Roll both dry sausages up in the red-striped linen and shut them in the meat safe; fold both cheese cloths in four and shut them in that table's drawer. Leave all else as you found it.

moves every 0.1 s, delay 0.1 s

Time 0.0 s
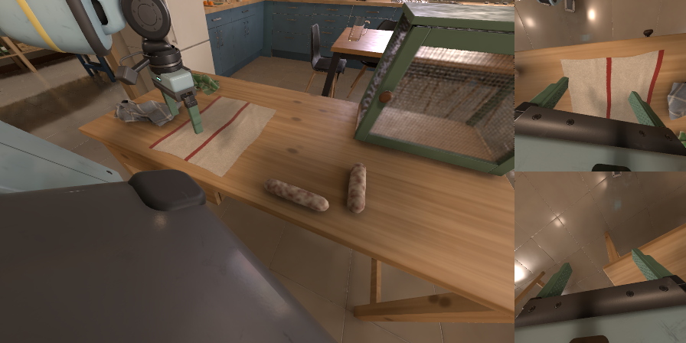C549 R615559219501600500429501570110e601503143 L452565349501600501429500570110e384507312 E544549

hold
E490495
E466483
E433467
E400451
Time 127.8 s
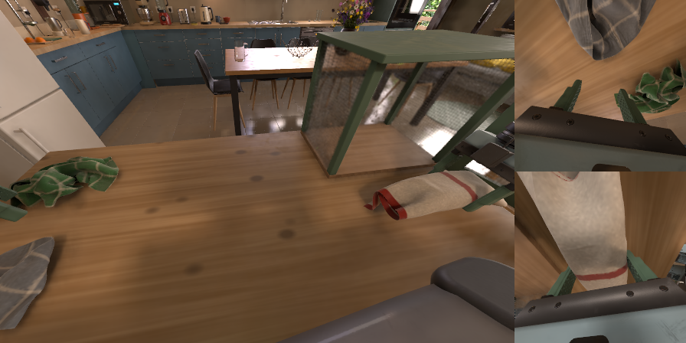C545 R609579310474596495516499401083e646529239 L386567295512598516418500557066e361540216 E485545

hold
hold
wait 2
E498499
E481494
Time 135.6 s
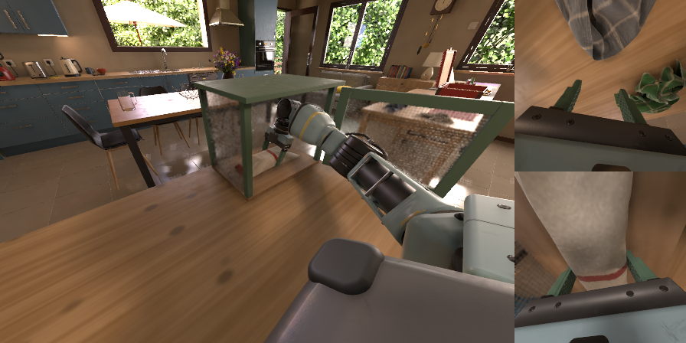C535 R513597408471596494561513422083e561556342 L368571228502598520400500509066e385544147 E455535

hold
R500502500500500500500
hold
hold
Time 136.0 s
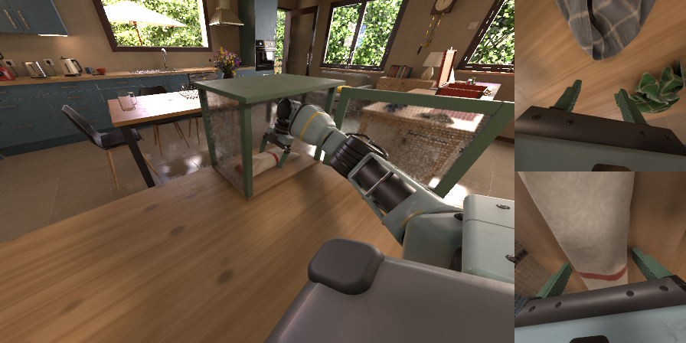C535 R513597408471596495561514422110e562556342 L368571228502598520400500509066e385544147 E455535

R500501500
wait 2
R500500500501500501500
R500498500502500502500
R501495500504500504500
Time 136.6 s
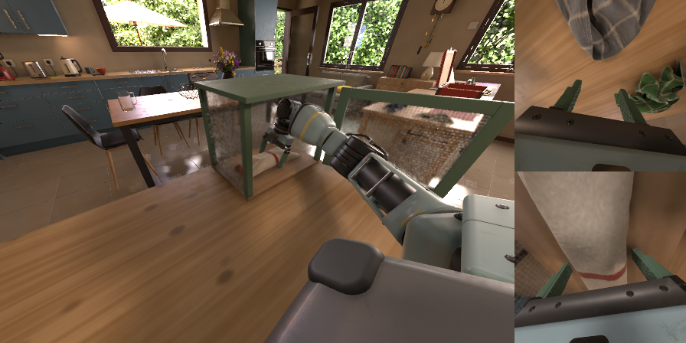C535 R513597408471595495561515422110e562556342 L368571228502598520400500509066e385544147 E455535

R501493500506500505500
R501490500507500506500
R500488500508500507500
R501489499508500507500
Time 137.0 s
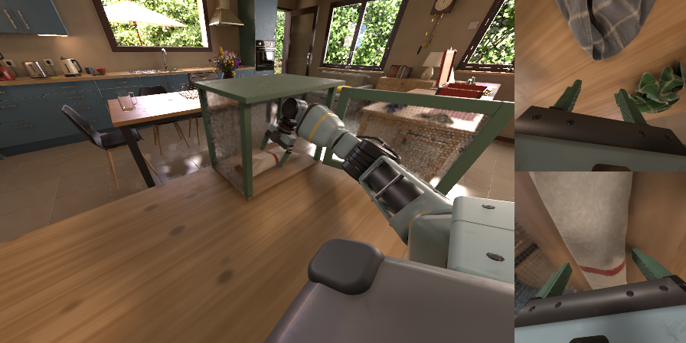C535 R513593408464593504559526424110e570558341 L368571228502598520400500509066e385544147 E455535

R502490499508500507500
R503490498508500507500
R503490497508500508500
R503491496508500508500e528495491
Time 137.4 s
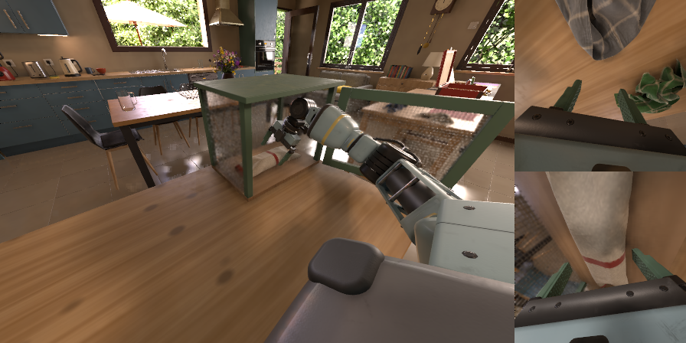C535 R514589408454588515556542428110e581559338 L368571228502598520400500509066e385544147 E455535

R503492496508500507500
R505492494507500506500
R506492492506500506500
R509492488505500505500
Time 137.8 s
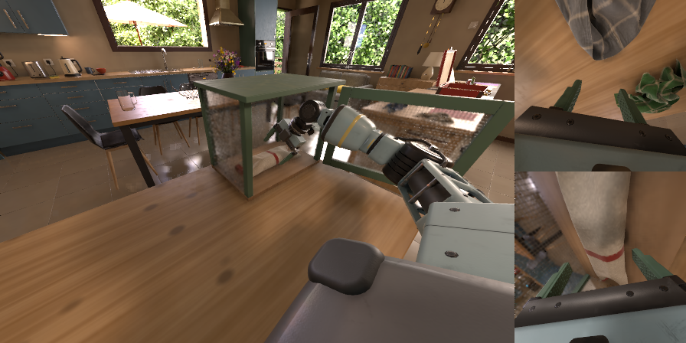C535 R516585405446580525551555434110e592556334 L368570228502598520400500509066e385544147 E455535

R511492485504500503500
R513493482503500502500
R513494480
R514494479501500502500
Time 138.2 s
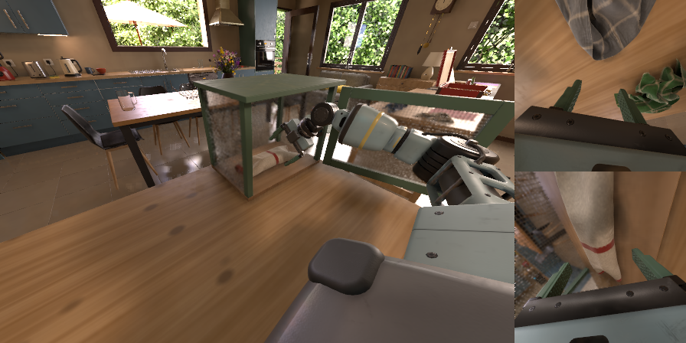C535 R521582399443576530548561437110e604550327 L368570228502598520400500509066e385544147 E455535

R515494479
R515494480501499501500
R515493479500499501496
R516492478499500500500
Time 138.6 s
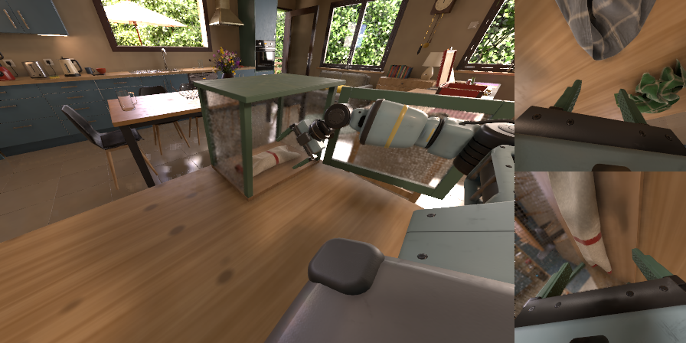C535 R527579390441575531547563439110e613539319 L368571228502598520400500509066e385544147 E455535

R517491476498500498491
R519489473496500496500
R520488471494500495491
R521487470492499494500
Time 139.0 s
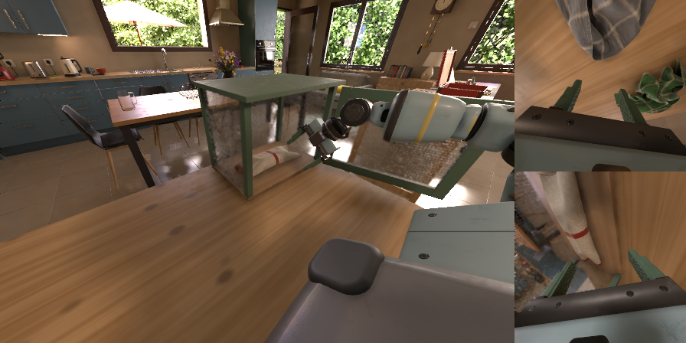C535 R535575379444578528549559436090e620528310 L368571228502598520400500509066e385544147 E455535

R521487470492499493491
R518487474493500494500
R515489477493500495491
R511493484495499496500
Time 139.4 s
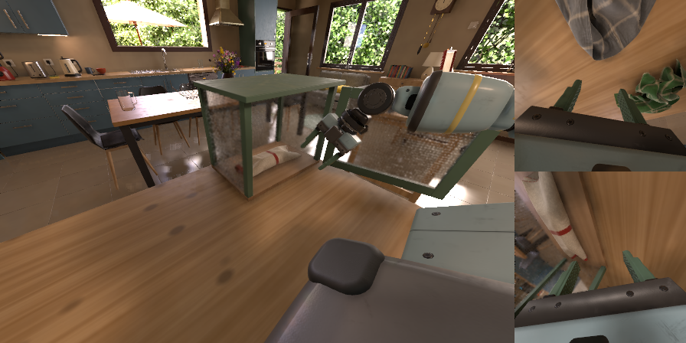C535 R543569367451585520554547430072e623521301 L368571228502598520400500509066e385544147 E455535

R507495490497499497496
R504498495498500499500
hold
hold
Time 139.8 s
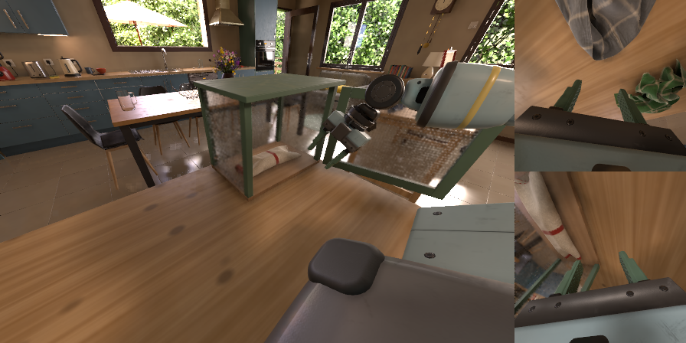C535 R546567363454587516555542428066e624519298 L368571228502598520400500509066e385544147 E455535

hold
R502496500499501499500
R506492500498503498492
R510485500497507496500
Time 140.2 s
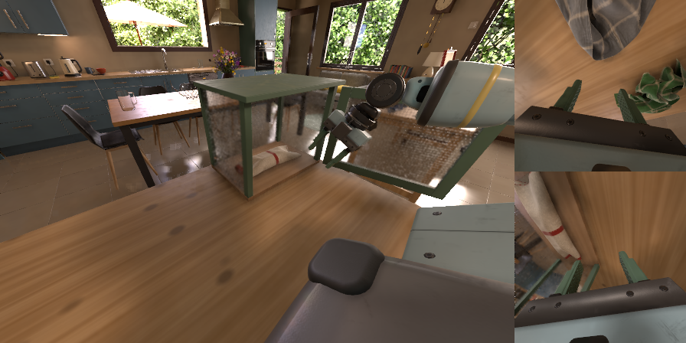C535 R547566363454588515555541427064e624519298 L368570228502598520400500509066e385544147 E455535

R514480500496509495492
R518475500495511493500
R522470500494513492492
R523469499494514492500
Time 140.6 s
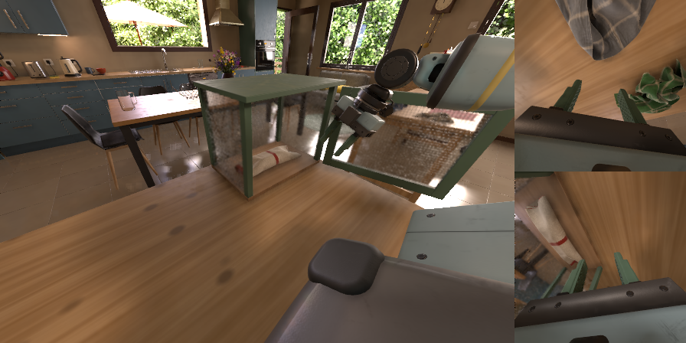C535 R554557363464592515547532417043e623514296 L368570228502598520400500509066e385544147 E455535

R523469499494513492491
R523469499493513492500
R523469500493514492492
R523468500493514492500e485473495
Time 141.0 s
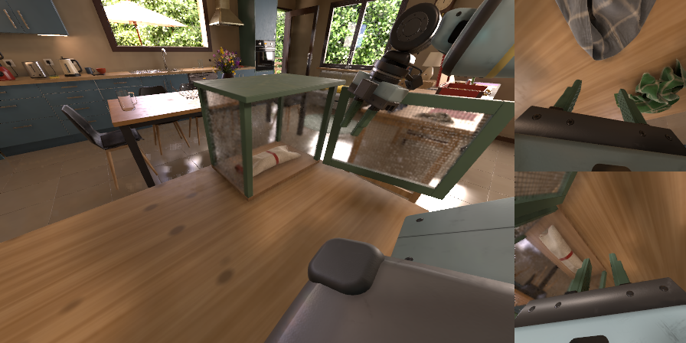C535 R564543362478597512531519407026e620506294 L368570228502598520400500509066e385544147 E455535

R522468499494514492492
R522469498494513492500
R523470499494513492493
R526473502495513493500
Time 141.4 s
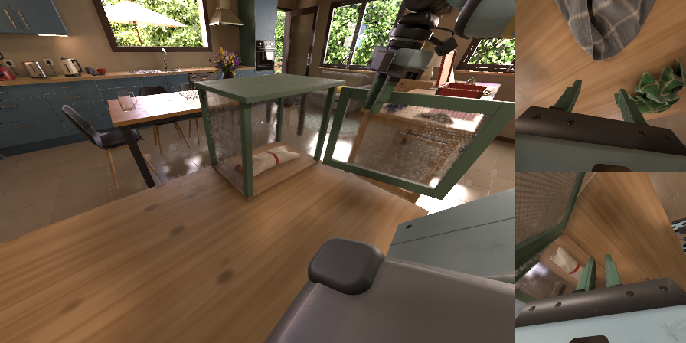C535 R573530362492599506513507401011e613495292 L368571228502598520400500509066e385544147 E455535

R530477505498512493500
R535484508500510494500e492492497
R539490511503509496500e497496497
R541495514505508497500
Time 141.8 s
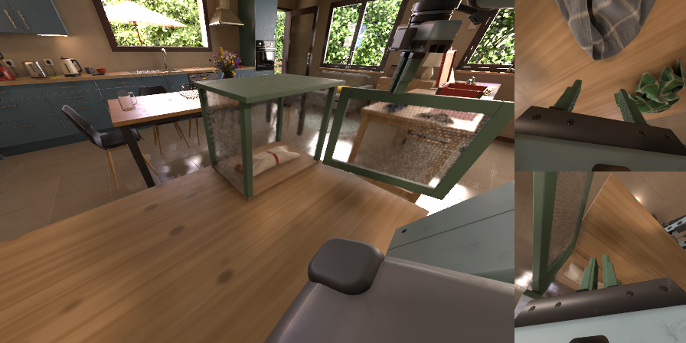C535 R587521364501600504497504400010e608489292 L368571228502598520400500509066e385544147 E455535

R543496515506508496497
R544498516506508496500
R544497516506507497500
R544497516507507497500e502504504
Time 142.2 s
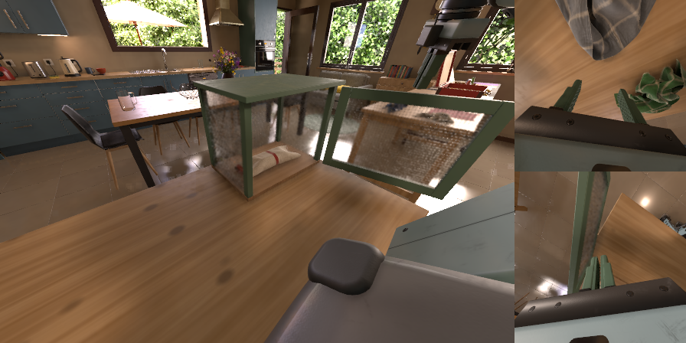C535 R606519370507599512485513402004e610491292 L368571228502598520400500509066e385544147 E455535

R544498516507508496497e501503504
R543497515506508496500e500505508
R542497516506507497500e499506511
R539498514506506497500
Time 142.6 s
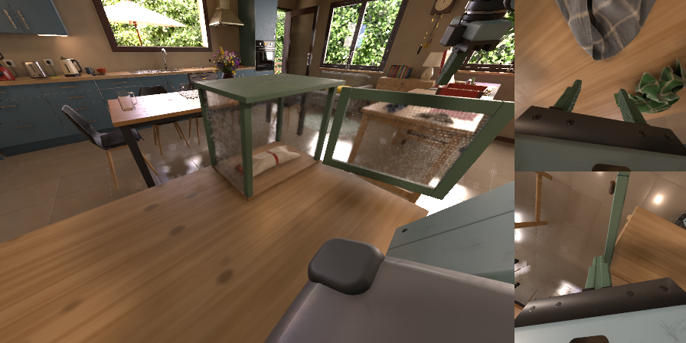C535 R625518377513597519475522406000e610493294 L368571228502598520400500509066e385544147 E455535

R533498512505505497500
R524499509504504498500
R514499506502503498500
R507499503
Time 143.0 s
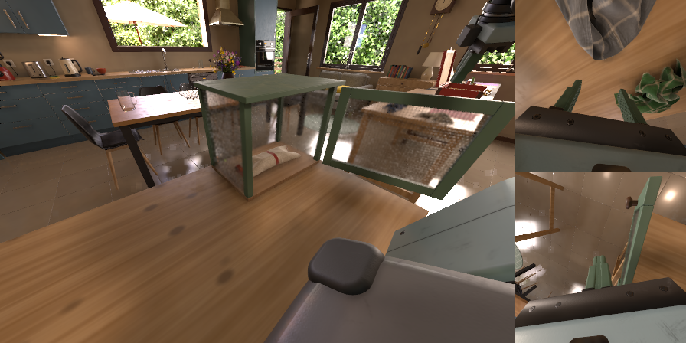C535 R637517381517595525469529409000e609496299 L368571228502598520400500509066e385544147 E455535

hold
R500500500501500500500
hold
hold
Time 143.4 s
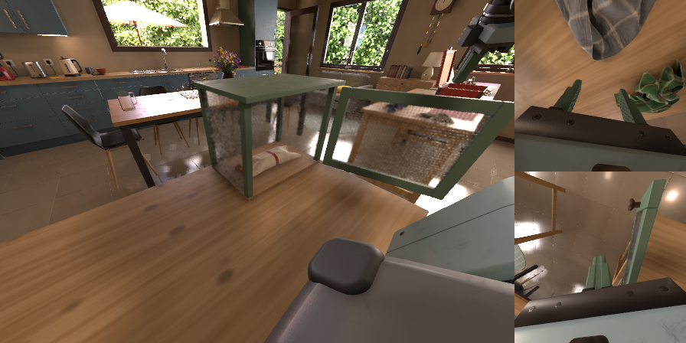C535 R638517382518595525469530410000e609497300 L368571228502598520400500509066e385544147 E455535

R499503500
R499506500
R499510499
R499515498
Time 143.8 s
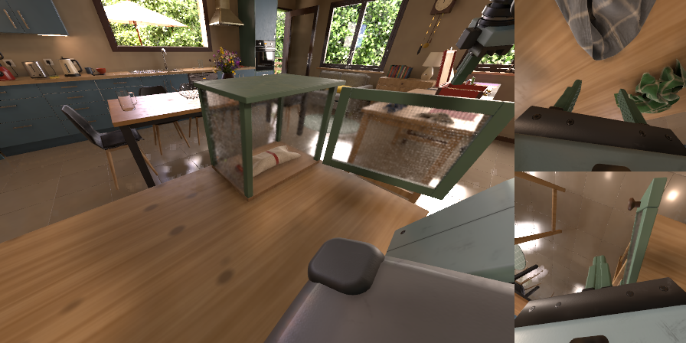C535 R638519381518595525469530410000e610497299 L368571228502598520400500509066e385544147 E455535

R499519497
R499521497
R498519496e508503490
R496516495499500500500e506501490
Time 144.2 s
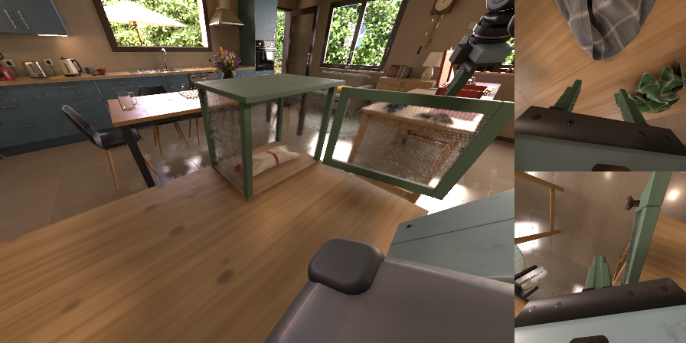C535 R637527380518595525469530410000e615500295 L368571228502598520400500509066e385544147 E455535

R495511493
R494507491499500500500
R493503490498500500500
R492501489
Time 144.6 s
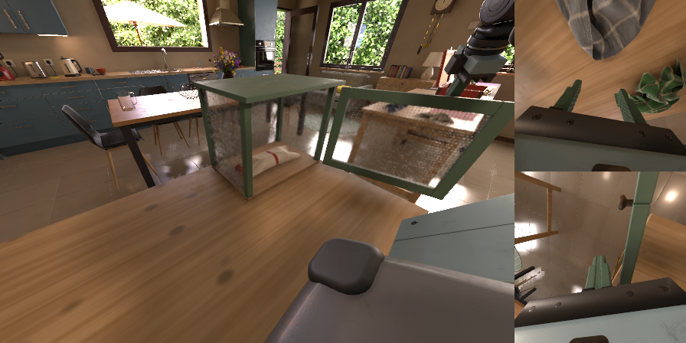C535 R635531377519595524469529409000e618500290 L368571228502598520400500509066e385544147 E455535

R491500489498500500500
R491500488498500500500
R490500486497500501500
R487500484496501501500
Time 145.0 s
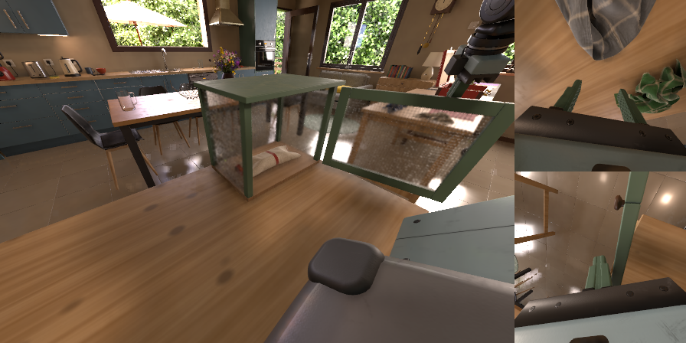C535 R631531372519596521469527409000e618498286 L368571228502598520400500509066e385544147 E455535

R484500481496501502500
R480500479495500502500
R477500477493500503500e497492489
R474500477493500504500
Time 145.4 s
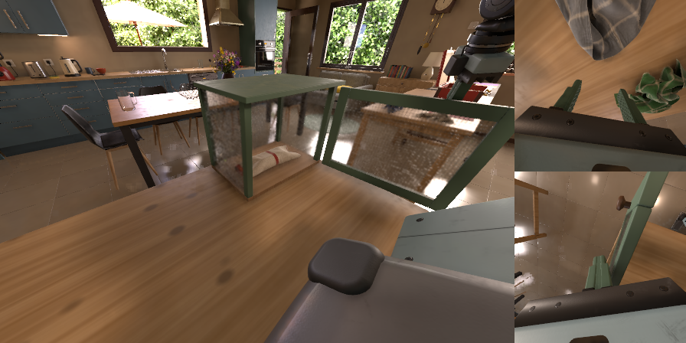C535 R624531364516598515468519407000e619497281 L368571228502598520400500509066e385544147 E455535

R471500478494500505500
R470500479494500505500e506506496
R470500480495500505500e507508498
R469500482495500506500e503503497
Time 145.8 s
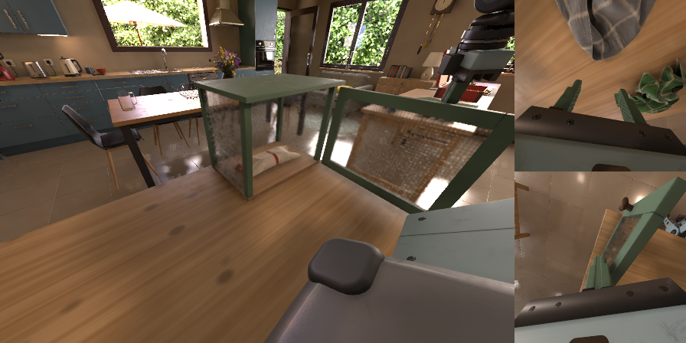C535 R611531354510599506466509406000e619496278 L368571228502598520400500509066e385544147 E455535

R468500484496500507500
R467500486496500507500
R466500488497500507500
R465500490498500507500
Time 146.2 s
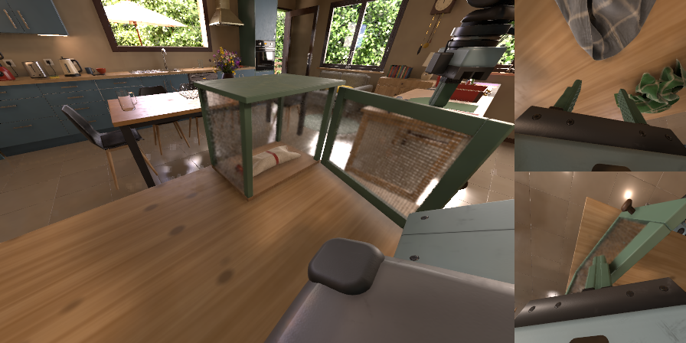C535 R598531348501600500466501406000e620496276 L368571228502598520400500509066e385544147 E455535

R465500491499500507500e505508505
R465500493500500508500e506512508
R465500495501500508500
R464500497501500508500
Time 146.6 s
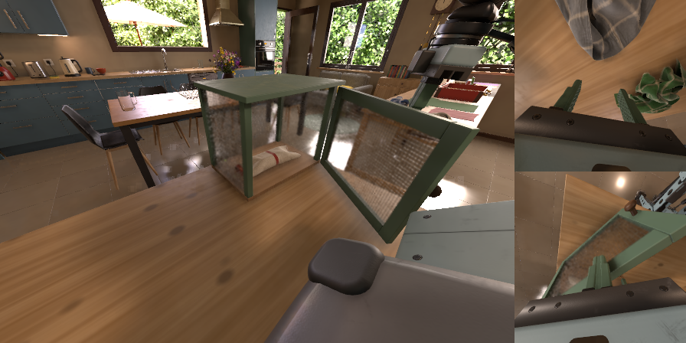C535 R582531344490599500466497406000e621498278 L368571228502598520400500509066e385544147 E455535

R464500499502500507500
R464500501503500507500e501506513
R464500502503500507500e502511517
R464500505504500507500e500509516
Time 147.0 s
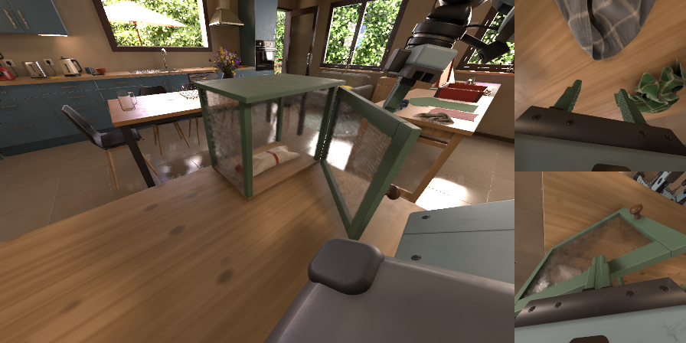C535 R567531344480598504466497406000e621500282 L368571228502598520400500509066e385544147 E455535

R465500507505500506500
R465500508506501506500
R466500510506501506500
R468500511507501505500
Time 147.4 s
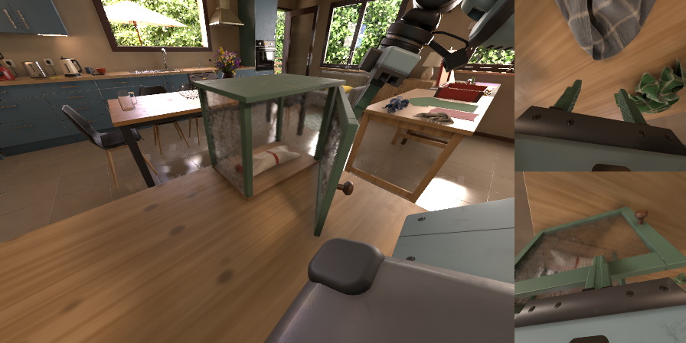C535 R552531347472595511466501406000e620502288 L368571228502598520400500509066e385544147 E455535

R470500512507500505500
R472500513507500505500e492495509
R475500513507501504500
R478500512507501503500
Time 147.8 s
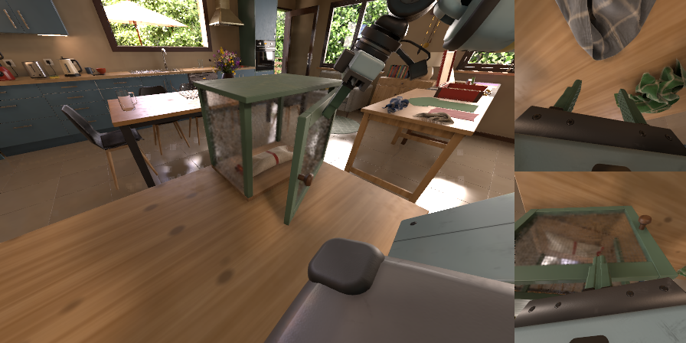C535 R539532353465591521465508407000e616500293 L368571228502598520400500509066e385544147 E455535

R481500512507501502500
R484500511506501501500
R486500510504501501500
R488499509504501501500
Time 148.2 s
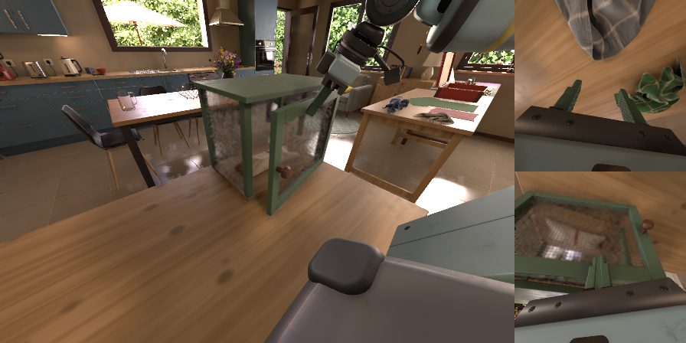C535 R531532358464588530463516408000e612497296 L368571228502598520400500509066e385544147 E455535

R490500508503501500500
R492500506503500500500
R494500505502500500500
R496500503
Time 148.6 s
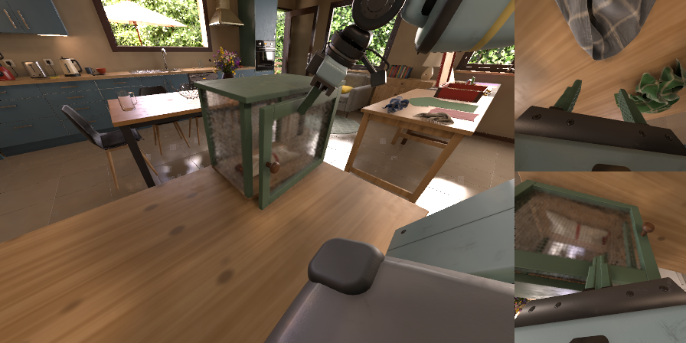C535 R527532361464587534462520409000e609495298 L368571228502598520400500509066e385544147 E455535

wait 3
R500500500
hold
hold
R499500501
R498500502
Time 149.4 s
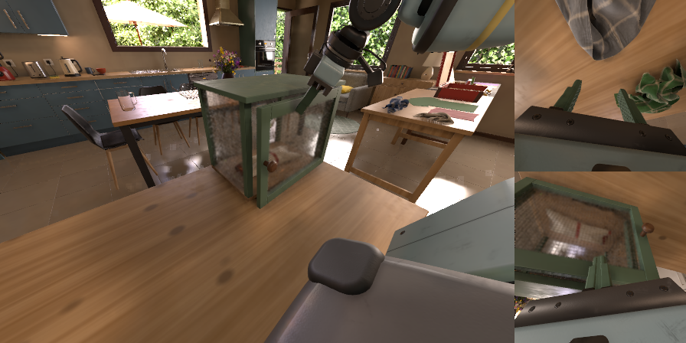C535 R526532362464587534462520410000e608495299 L368571228502598520400500509066e385544147 E455535

R497500503
R496500504
R495500504
R495500504
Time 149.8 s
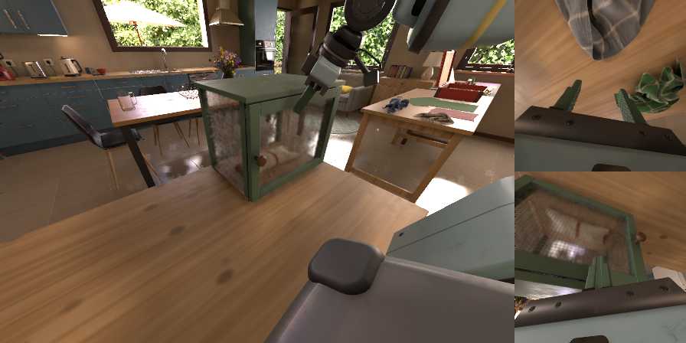C535 R525532363464587534462520410000e607494300 L368571228502598520400500509066e385544147 E455535

R495500504
R495500505
R496500505
R496500504
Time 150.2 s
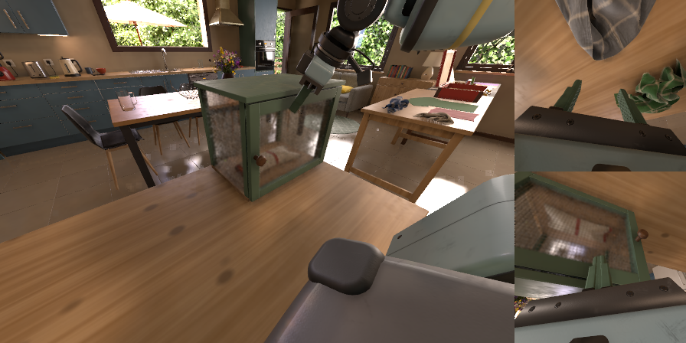C535 R522532365464587534462520410000e605494302 L368571228502598520400500509066e385544147 E455535

R497499503e496496499
R498500502
R499500501
R499500501
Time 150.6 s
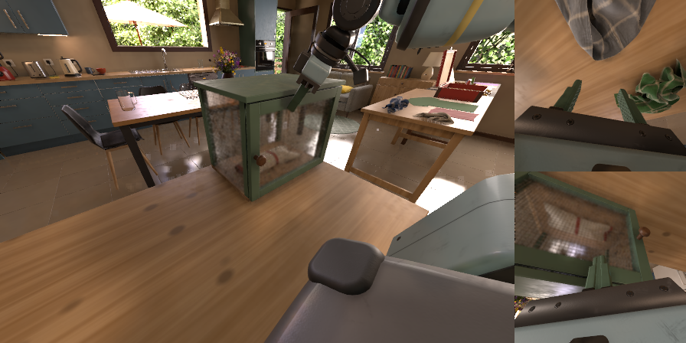C535 R521531366464587534462520410000e603492302 L368571228502598520400500509066e385544147 E455535

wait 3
R499500501
R498500502
R498500502
R498500502
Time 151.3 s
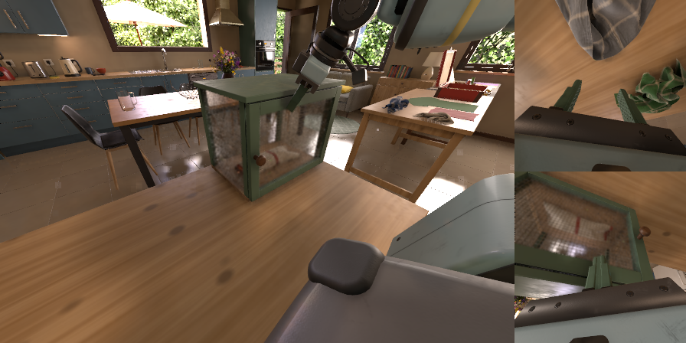C535 R521531366464587534462520410000e602492303 L368571228502598520400500509066e385544147 E455535

hold
hold
R500500500
R502500498501500500507
R506501493
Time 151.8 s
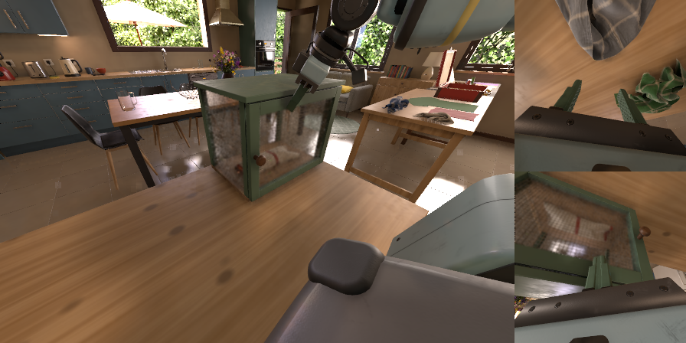C535 R521531366464587534462520410000e603492302 L368571228502598520400500509066e385544147 E455535

R511501491501500500506
R514503487
R516504485499500500504
R518509486498498499500
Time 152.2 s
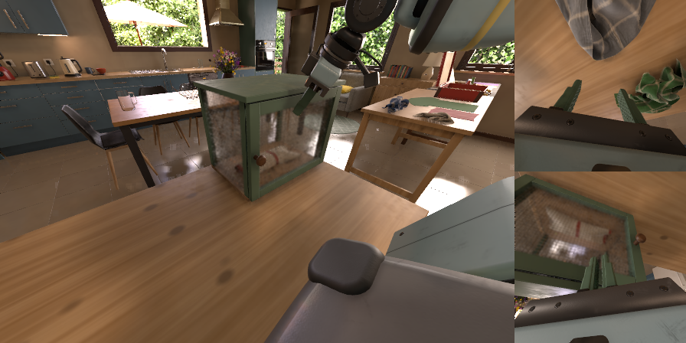C535 R526532361464587535463521410012e607494299 L368571228502598520400500509066e385544147 E455535

R519516488498496498506e517513492
R520525490497495497500
R521531492495493497505
R522537493494491496500
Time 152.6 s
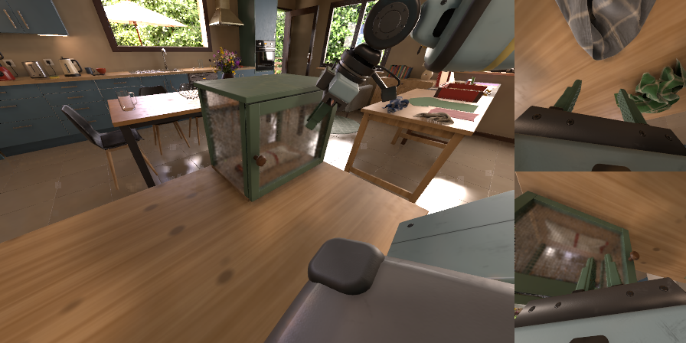C535 R534541357465589529469518407023e615500296 L368571228502598520400500509066e385544147 E455535

R523539495494491495505e512517499
R523539495494491495500e509513497
R523539494494491495505e508512497
R523540494494491495500e507511498
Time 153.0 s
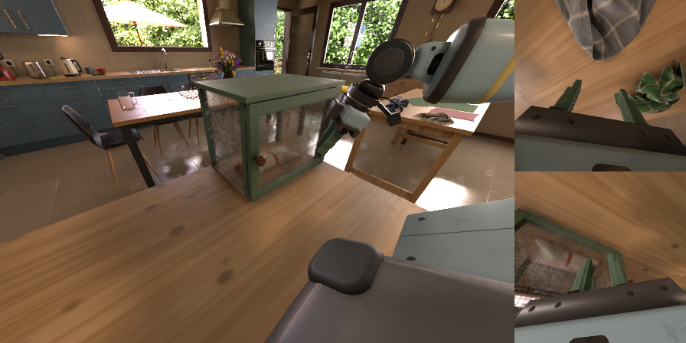C535 R544557354467593516483511402033e621509296 L368571228502598520400500509066e385544147 E455535

R523539494494491495505e505508499
R517535492495491496500e503506500
R508530489496491497500
R495523485497492497500
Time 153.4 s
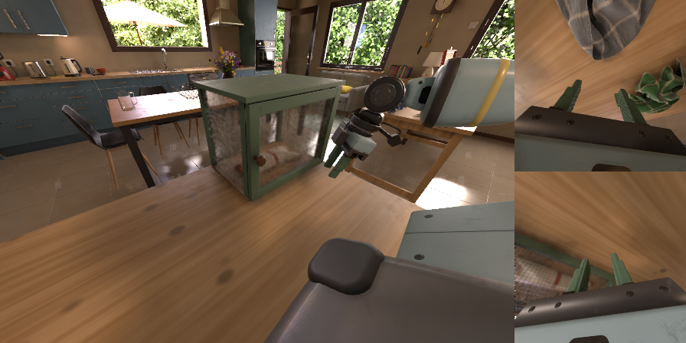C535 R552573351471596504497503400038e623513295 L368571228502598520400500509066e385544147 E455535

R484516481498492498504
R473510477499492499500
R466506474500492499500
R463504473500492499500
